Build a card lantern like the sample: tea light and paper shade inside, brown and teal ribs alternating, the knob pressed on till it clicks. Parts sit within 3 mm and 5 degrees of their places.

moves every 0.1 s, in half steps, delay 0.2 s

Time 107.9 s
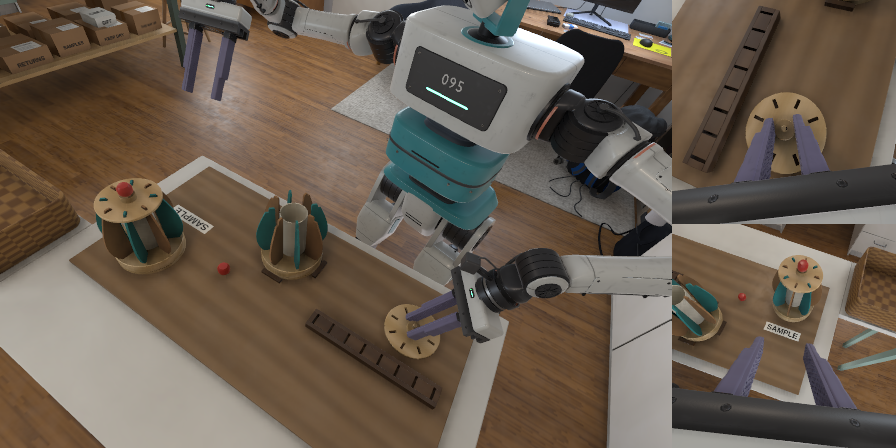C548 R443598418481581445405500533056e477587513 L559660325448586503506500600026e667584321

L480444513e486482490
L457424525e465482479
L441418538500498500500
L430420546
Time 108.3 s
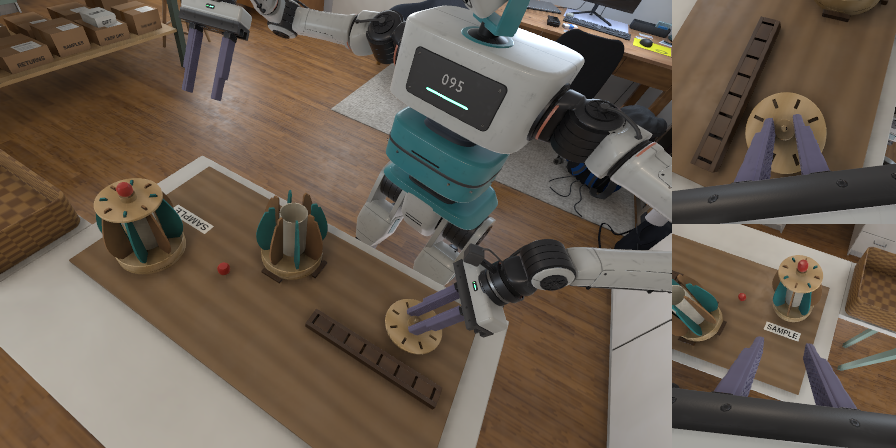C548 R443598418481581445405500533056e477587513 L557653327448585503506500600026e666582320

L424420545500498500500
L424420545500496500500
L424420545500496500500
L424420545500496502500
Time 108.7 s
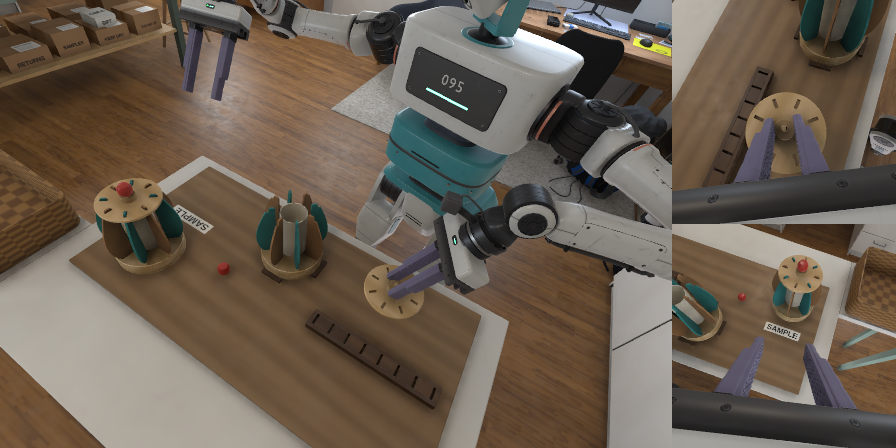C548 R443598419481581445406500533056e477587513 L543635336449586502504500600026e649579313

L418430551500496502500
L414442555500496502500e384454510
L408454559500496500500e381458520
L406466563500496502500e383470530
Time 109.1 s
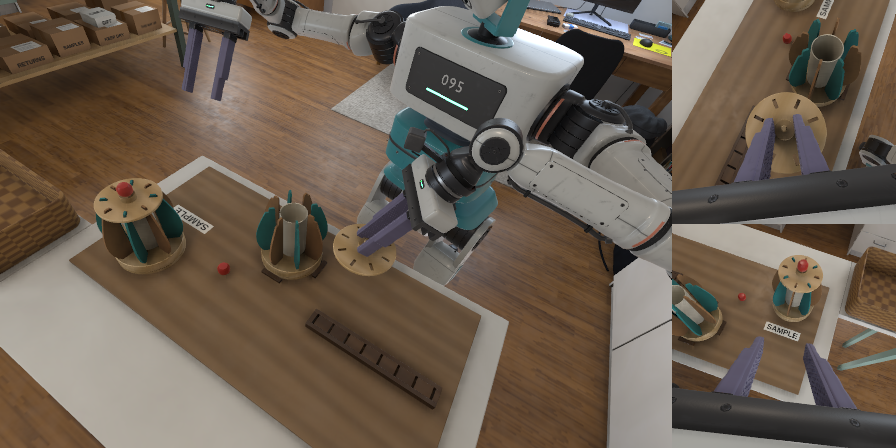C548 R443598418481581445406500533056e477587513 L526618347449586500501500600026e625572311

L406482565e389480538
L408496563e403488541
L426518550500500502500
L451534532
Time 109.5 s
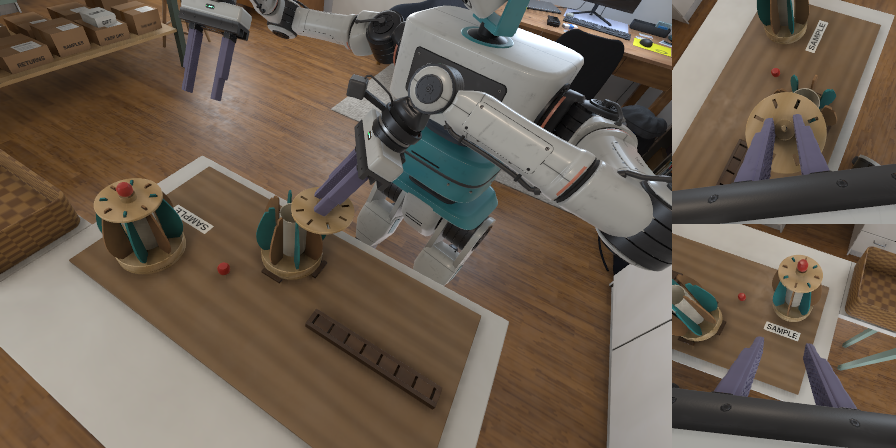C548 R443598418481581445406500533056e477587513 L505610361449586499498500600026e599564317

L475536515
L494530504
L500516500
hold
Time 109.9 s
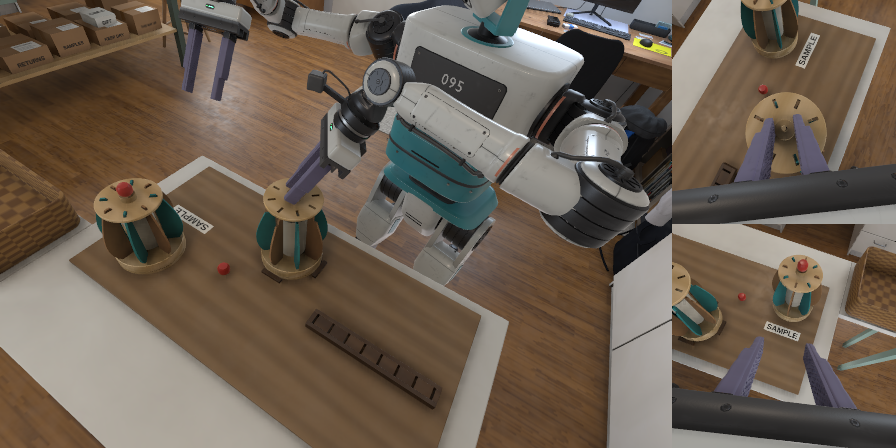C548 R443598419481581445406500533056e477587513 L493616369449586499498500600026e587565324

hold
L502504498
L502508496
L502508498
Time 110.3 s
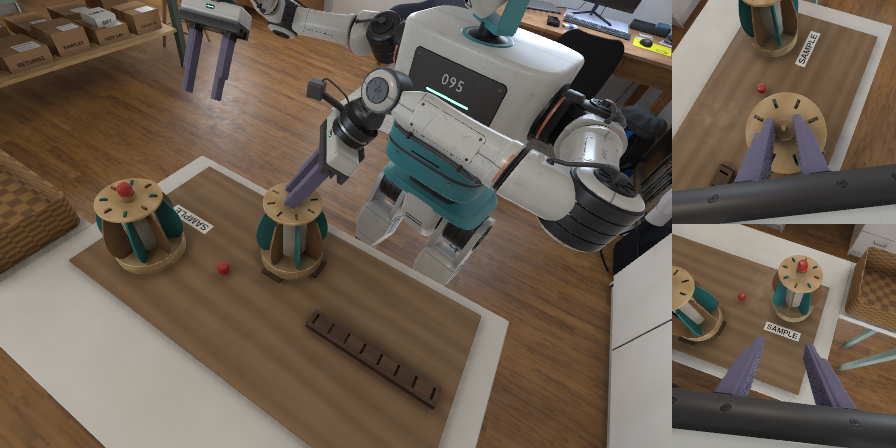C548 R443598419481581445406500533056e477587513 L493618369448586499498500600026e587567323

L500508500
L500510502
L500508502
L500504500
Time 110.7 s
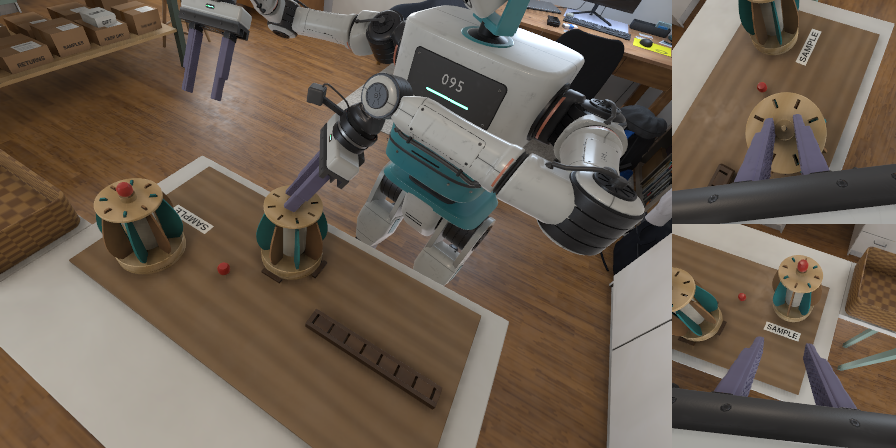C548 R443598419481581445406500533056e477587513 L494620368448586499498500600026e588568323

hold
hold
L500504500
L500506500
L500506500
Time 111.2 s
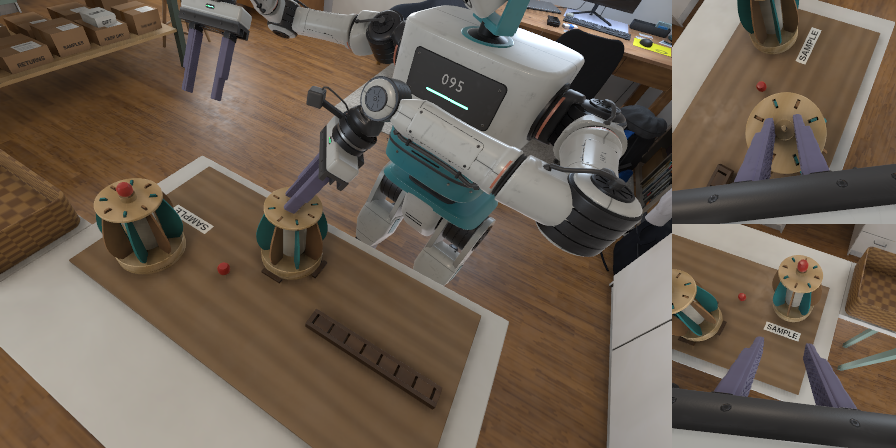C548 R443598419481581445406500533056e477587513 L494621368448586499498500600026e587568323

L500504500
hold
L500500500500500500518
hold
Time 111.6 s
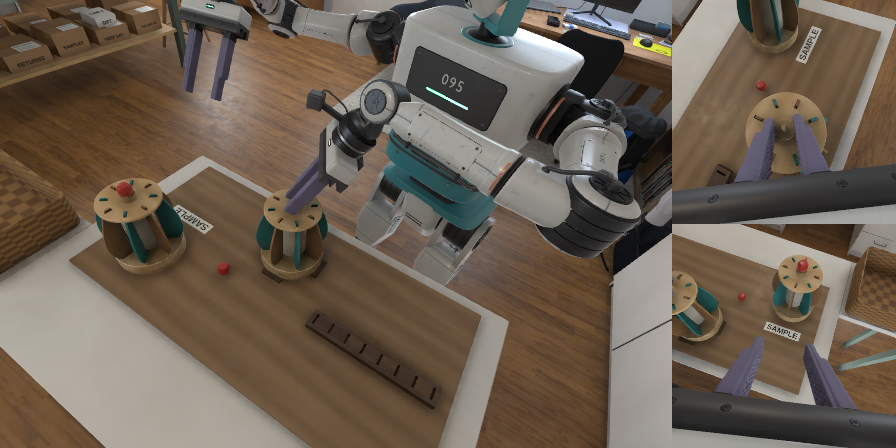C548 R443598419481581445406500533056e477587513 L494622368448586499498500600026e587569323

hold
hold
R502504496 L500496500
R507522472506506498500 L500472500
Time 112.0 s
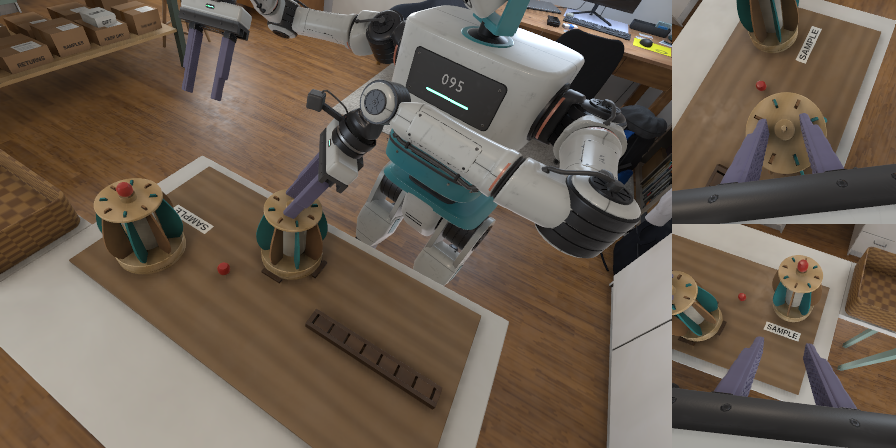C548 R443598418481581445405500533056e477587513 L494622368448586499498500600044e588569323

R512544444510512496500 L504448496
R515560424514518494500 L527450473500498500500
R519566419516522493500 L552464450500496500500
R523566415518524493500 L568474432500494502500
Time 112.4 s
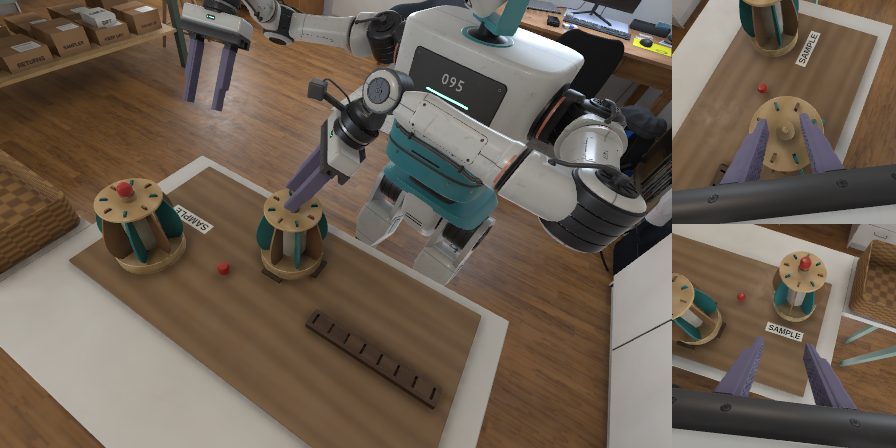C548 R444603412480584449407500537056e473590505 L494616368448586499498500600044e588566323

R523566417518526491500 L577478425500492502500
R523566417518528489500e492502394 L579482423500490502500
R523566417518528487500e495484400 L579482423500488502500
R523566419516528487500e505488398 L579484423500488502500e602498487
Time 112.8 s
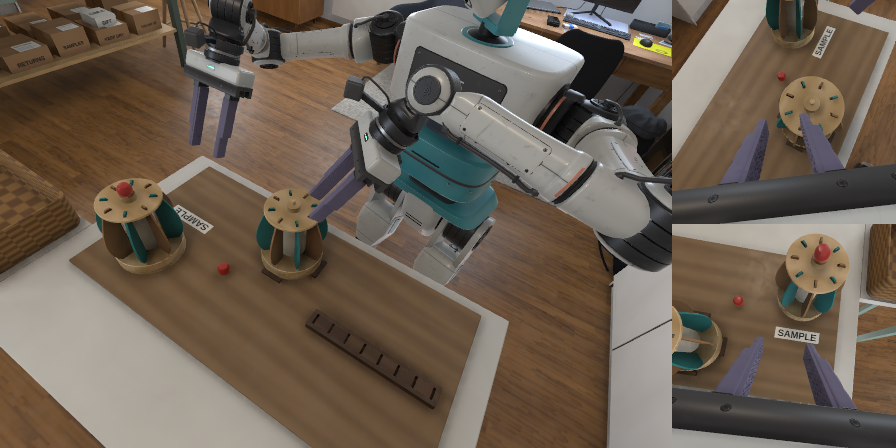C548 R448617394478591465415500553056e468597480 L508609354447585496493500600044e605565315

R525566419516526487500e518500395 L579484423500488500500e602502493
R525568417514526486500 L579484423500488500500e598508499
R525568417512524486500 L579486423500488502500
R523566423510522486500 L579486421498488502500
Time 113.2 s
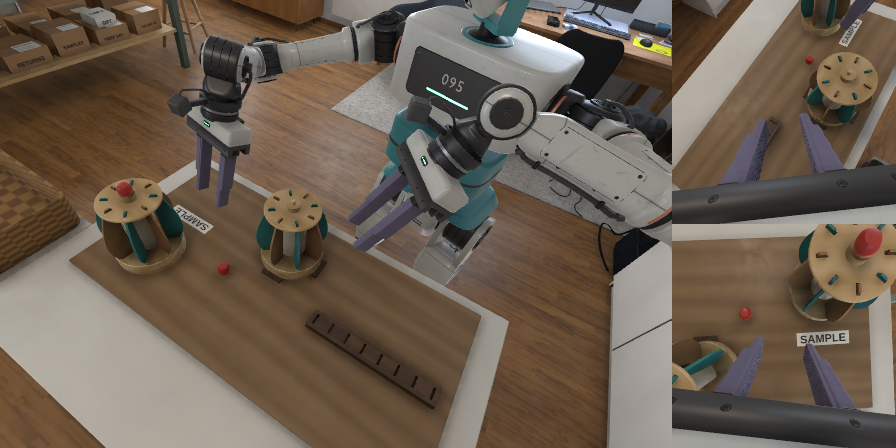C548 R453632376483597483428500570056e469595457 L525605337446584491484500599044e628566311

R520560431506518488500 L579486423498488502500
R516550447502512492500 L579484423500488502500
R511540464500506496500 L577484423500490502500
R505524482 L575486424500490500500
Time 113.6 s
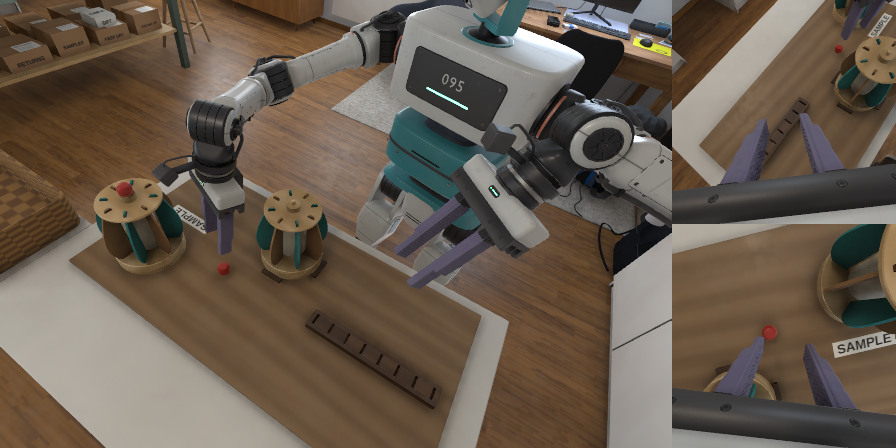C548 R458646359491599494441499581056e478595435 L543602319445582486475500597044e650569314

L570486430498492500500
L560488440498494500500
L548492456500496500500
L525496475
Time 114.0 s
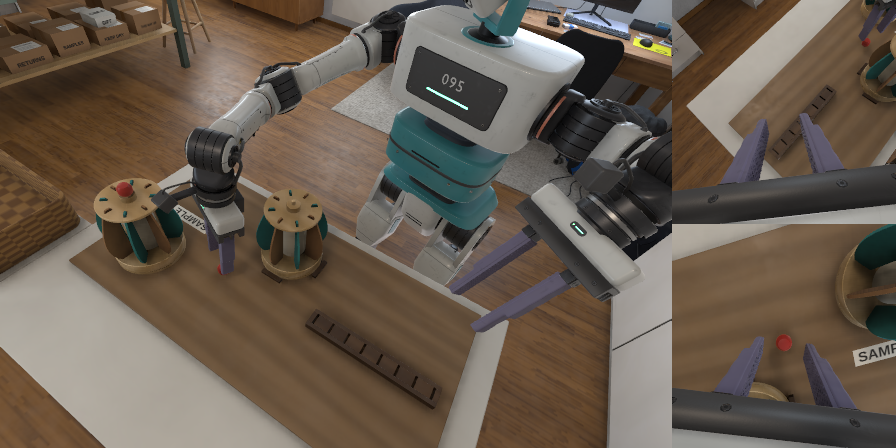C548 R460652354492600495443500582056e482596430 L559599303445581482469500595044e666572320

L506498492
R498500500
L500500500
R500502498500500498483
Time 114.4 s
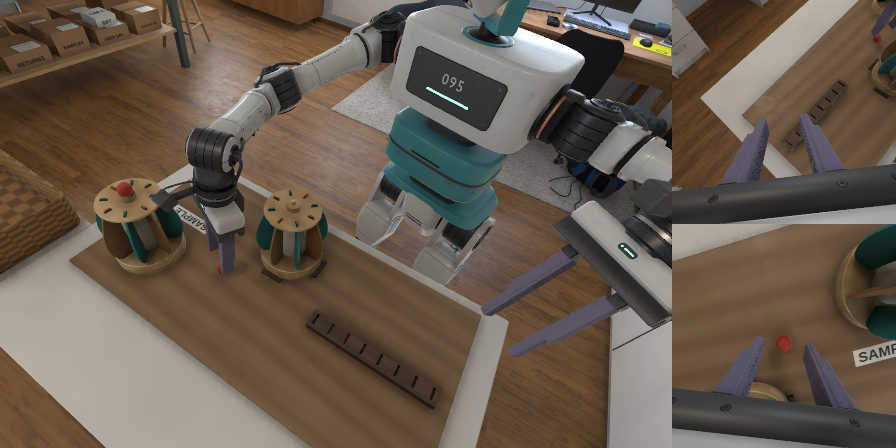C548 R460652354492600495443500582056e481596430 L566598296445581481467500594044e670573323

R500520498
R498536500
R498542500
R500538500
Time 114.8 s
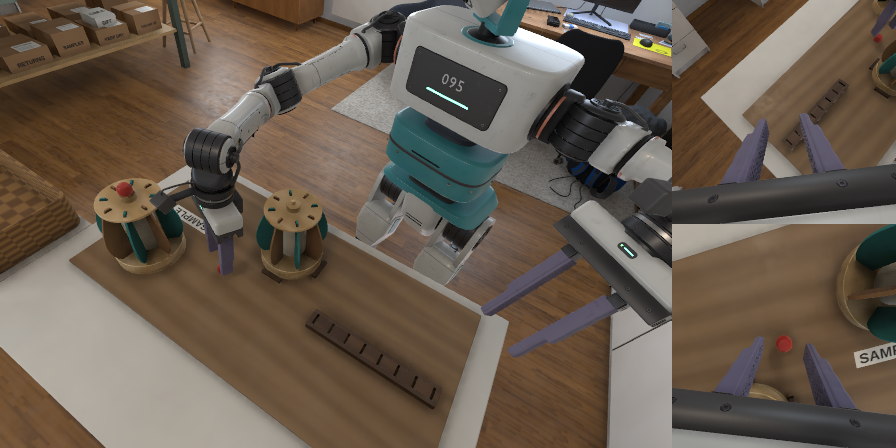C548 R460653354493600495443500582056e482597430 L566598296445581481467500594044e670573323

R502528500
R500514500
R500506498
R500502500
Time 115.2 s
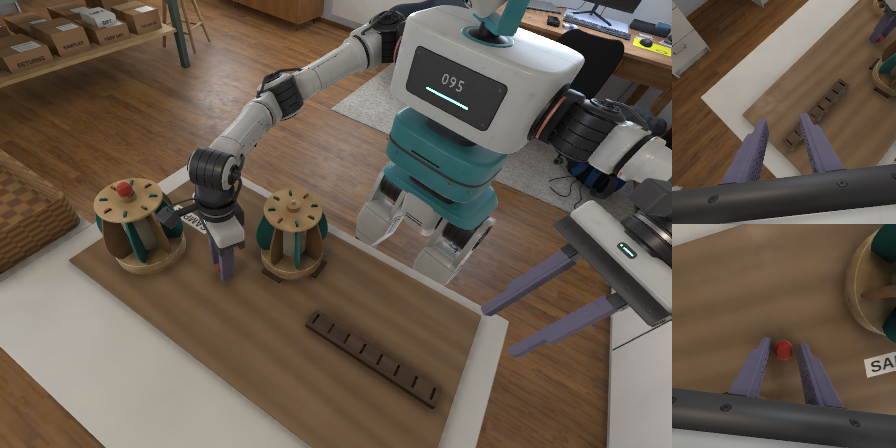C548 R459662354493600495443500582039e483600430 L566598296445581481467500594044e670573323

hold
R500500500500502500461
hold
R500500500
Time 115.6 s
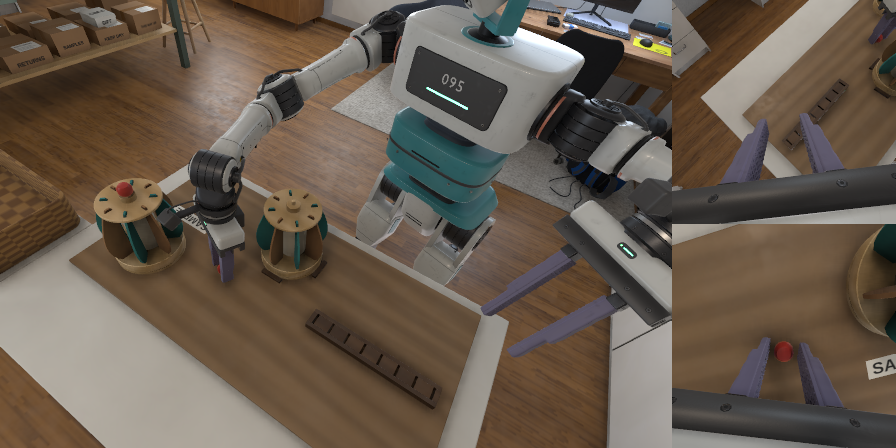C548 R459662354493600495443500582039e483600430 L566598296445581481467500594044e670573323

hold
hold
hold
R500486500
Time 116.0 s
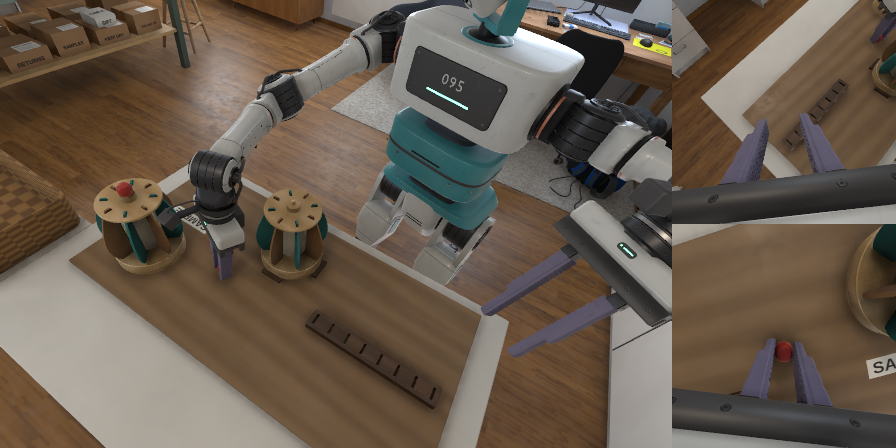C548 R459662354493600495444500583024e483600430 L566598296445581481467500594044e670573323

R502466500
R508432502500496500500
R518404507502492500500
R526390511502490500500
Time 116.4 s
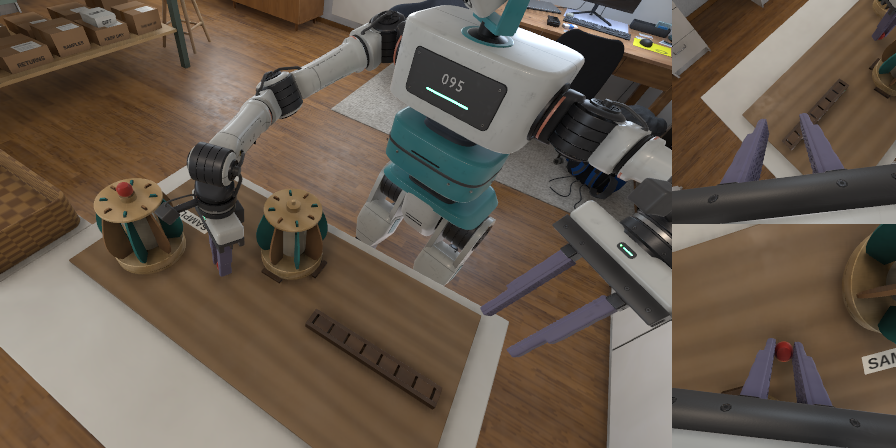C548 R460657354493600495444500583024e482599430 L566598296445581481467500594044e670573323

R534388513500490500500
R540390515500488498500e482434509
R545394518502486498500e481414515
R555400522502488498500e483406519 Le502496502
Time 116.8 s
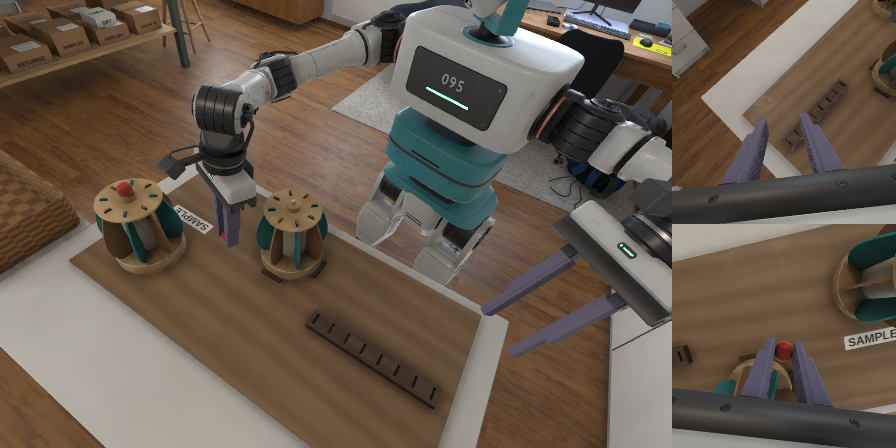C548 R466633356493600494437500578024e479590431 L566598296445581481467500594044e670573323

R567410528500488498500e487408526
R581436537500488498500e489424534
R591466541502490498500e493438534
R579502535502492498500e495462524
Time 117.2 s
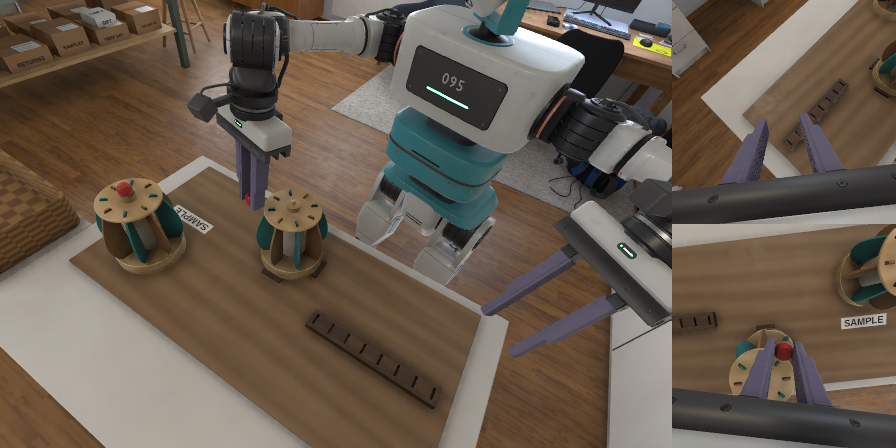C548 R479612361493600493430500571024e475571436 L566598296445582481467500594044e670573323

R557530524e493496516
R530536513
R510530504500498498500
R502516500
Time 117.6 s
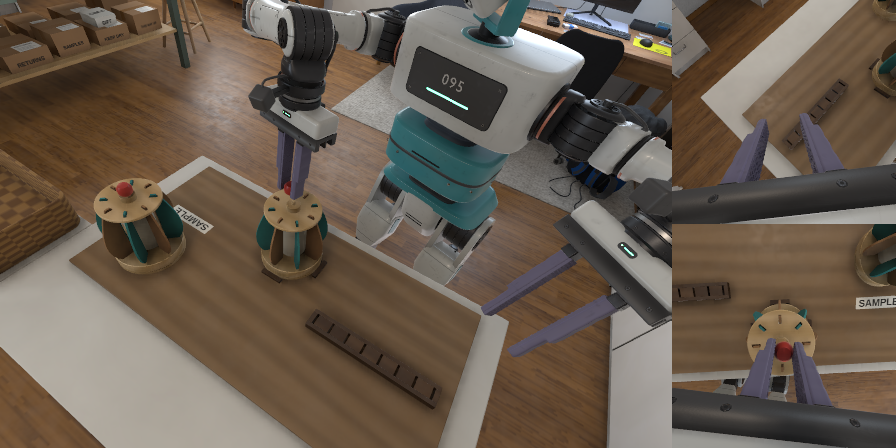C548 R494613368494600493427500568024e474562441 L566598296445581481467500594044e670573323

R500506498500500500500
hold
R500500500
R500500500
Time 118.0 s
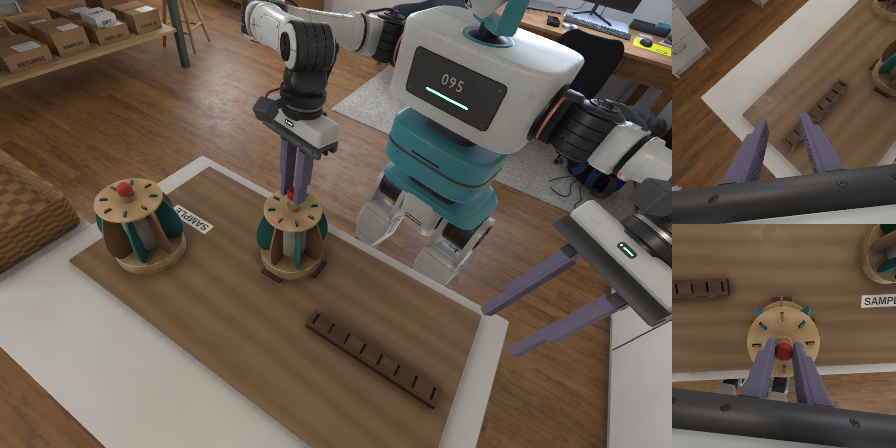C548 R495616368494600493426500568024e473565442 L566598296445581481467500594044e670573323

R500504498
R502508498
R502512498
R500512500
R500512500
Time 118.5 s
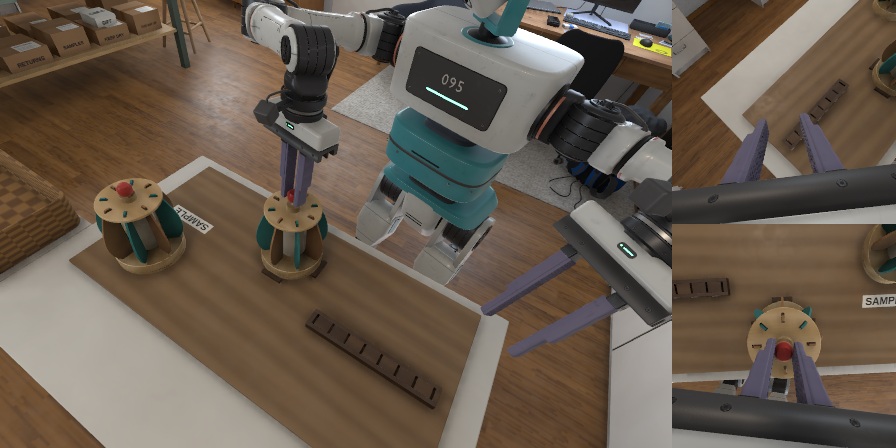C548 R495618368494600493426500568024e473565441 L566598296445581481467500594044e670573323

R500516500
R500522500
R500528500
R500532502
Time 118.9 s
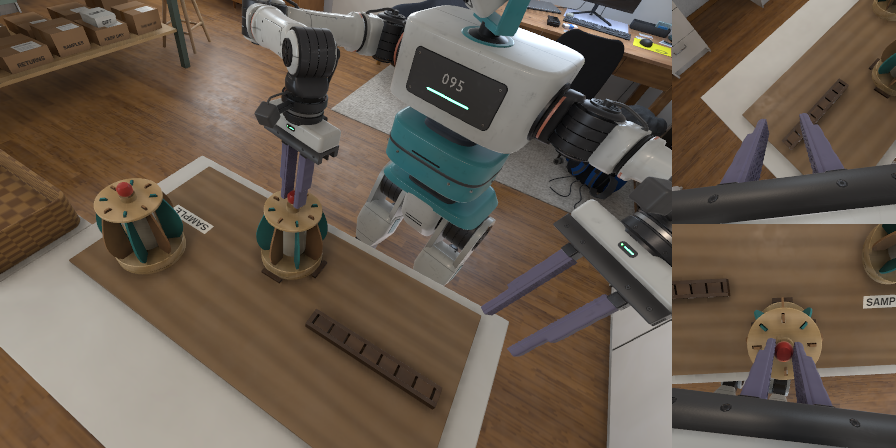C548 R495618368494600493426500568025e473565441 L566597297445581481467500594044e670573323

R500534502
hold
R498526502
hold
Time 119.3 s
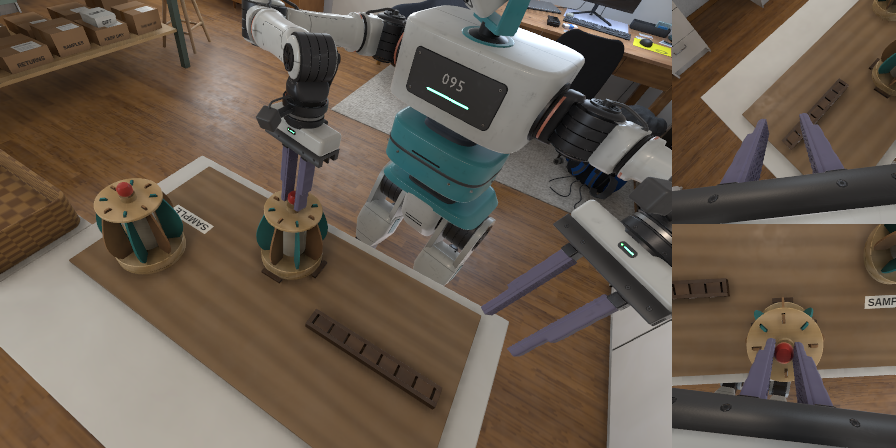C548 R496620367494600492426500568025e473566441 L566598297445581481467500594044e670573323

hold
R498514502
R498506502
R498500500
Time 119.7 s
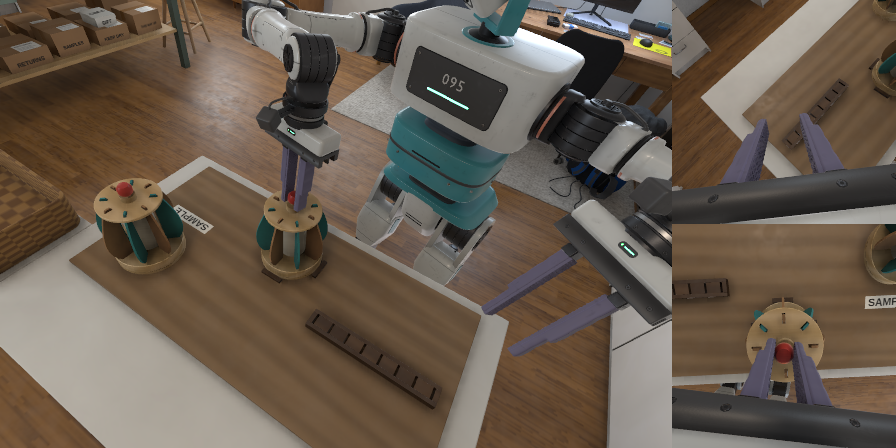C548 R495620368494600492426500568024e473566441 L566598297445581481467500594044e670573323

R500496500
hold
hold
R500498500
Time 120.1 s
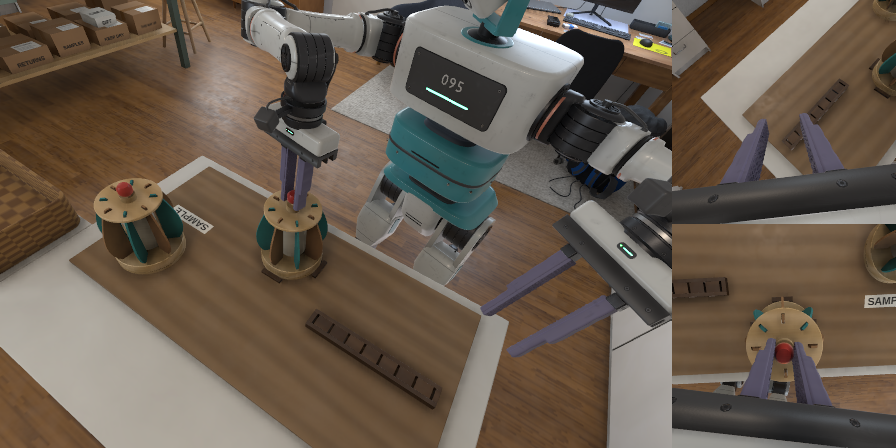C548 R495620368494600493426500568024e473566441 L566598296445581481467500594044e670573323

hold
hold
R500498500
hold
R498500502
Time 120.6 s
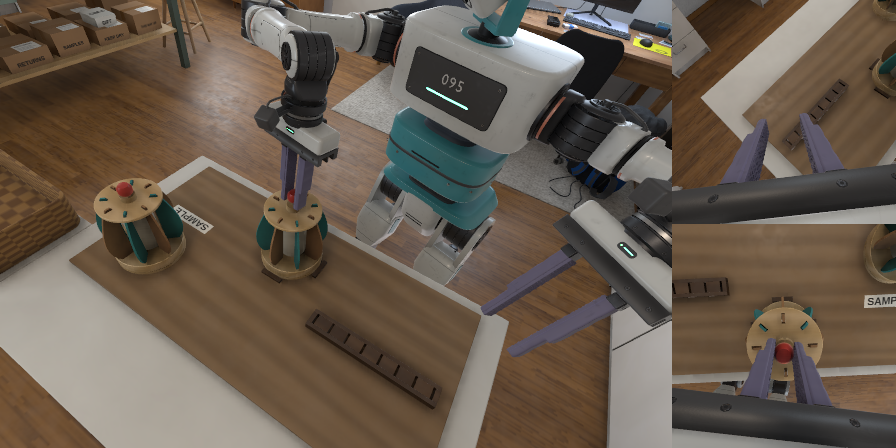C548 R495619368494600493426500568024e473566441 L566598296445581481467500594044e670573323

hold
R498506502
R500508500
R500508500
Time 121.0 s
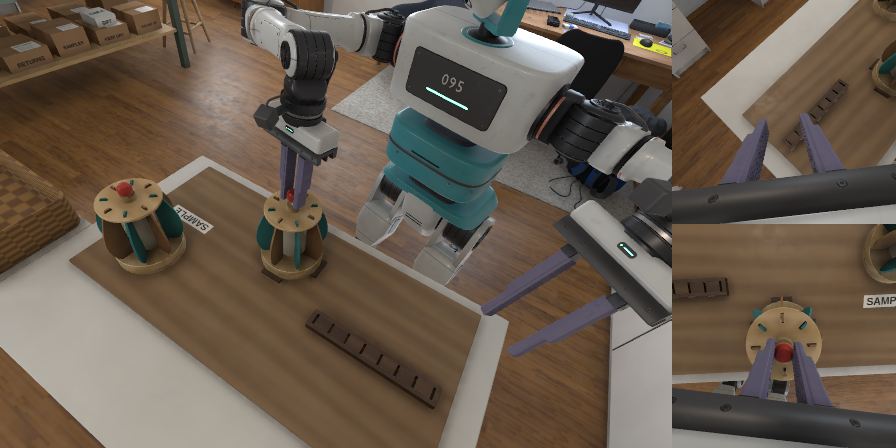C548 R495619368494600493426500568024e473566442 L566598296445581481467500594044e670573323

R500506500500500500512
hold
hold
hold
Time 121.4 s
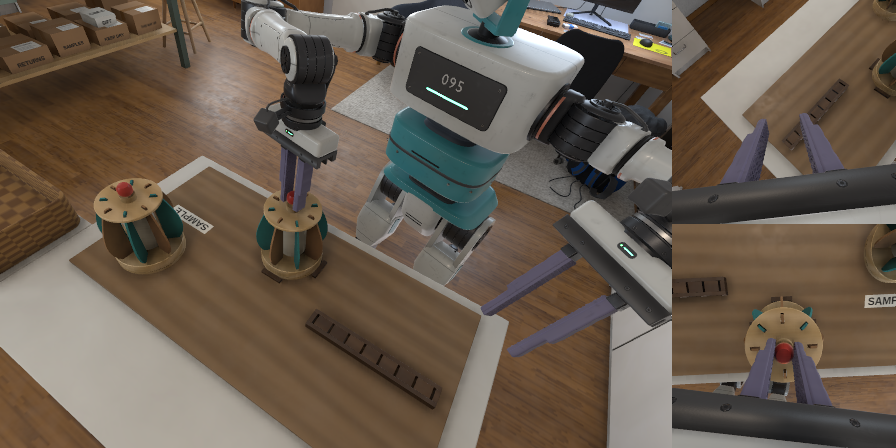C548 R495621368494600493426500568024e473567442 L566598296445581481467500594044e670573323

hold
R500496500
R500492500
hold
hold
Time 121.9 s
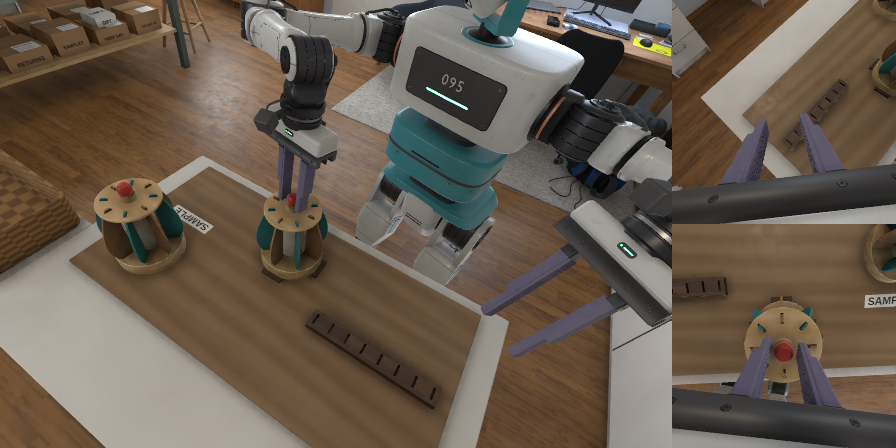C548 R495620368494600493426500568036e473567442 L566598296445581481467500594044e670573323

hold
hold
R500500500500500500464
hold
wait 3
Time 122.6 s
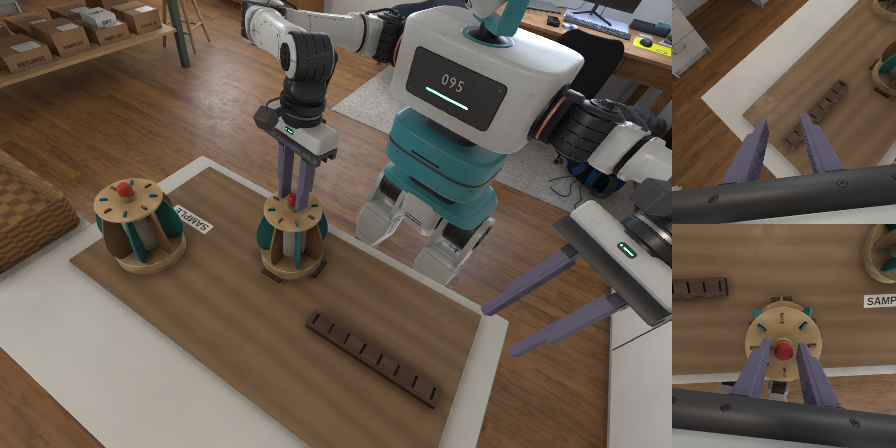C548 R495620368494600493426500568036e473566442 L566598296445581481467500594044e670573323

hold
R500502500
R500508500
R500514500
R500520500
R500524500
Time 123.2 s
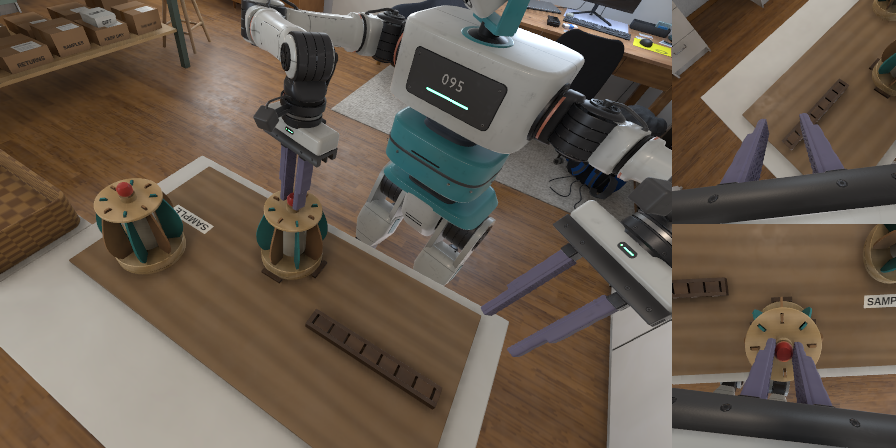C548 R495620368494600493426500568024e473566442 L566597297445581481467500594044e670573323

hold
hold
hold
R500512502
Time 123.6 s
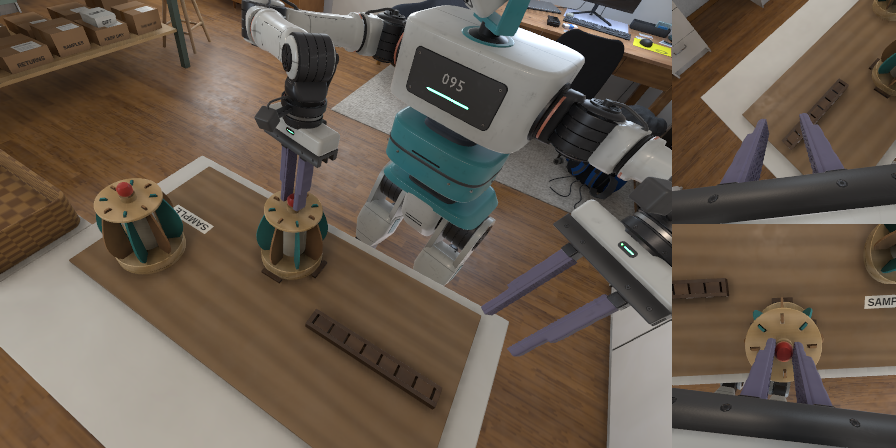C548 R495620368494600492426501568024e473567442 L566598297445581481467500594044e670573323

R500504502
R500498502
R500494502
R500494500
hold
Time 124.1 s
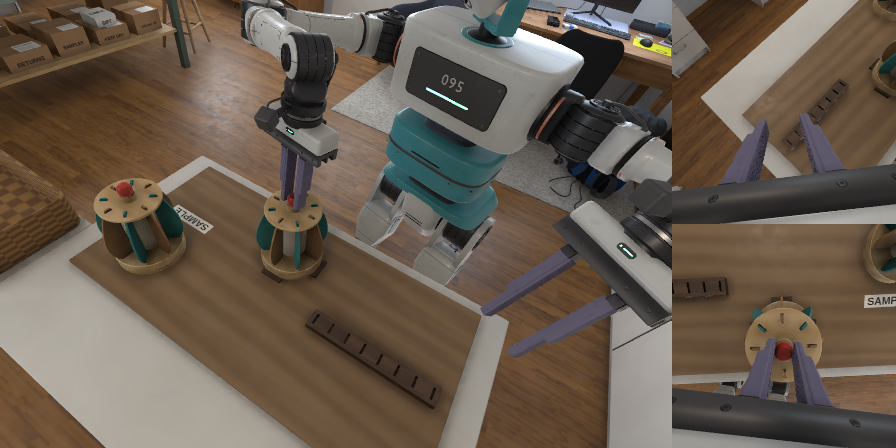C548 R495620368494600493426500568024e473566442 L566598296445581481467500594044e670573323

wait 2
R500502500
R500504500
R500506500
R500504500500500500522
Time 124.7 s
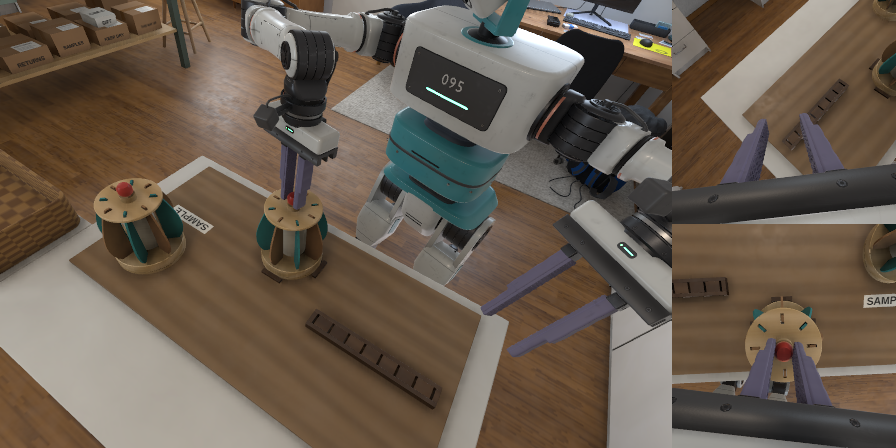C548 R495619368494600493426500568024e473566442 L566598296445581481467500594044e670573323

hold
hold
hold
R500496500500500500534
